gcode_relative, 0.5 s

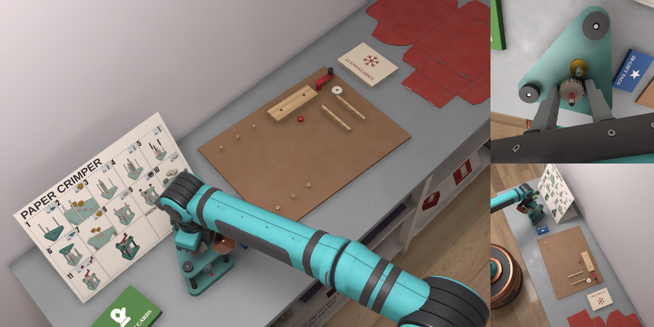R 521 336 138, 0 0 -100, 78 -62 0, 37. Camera -152 376 1403, 55 -14 -82, -34 -94 -7

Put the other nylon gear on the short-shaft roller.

G91 G1 X22.3 Y-30.7 Z93.2 A-0.1 B0.1 C5.1 S41.6
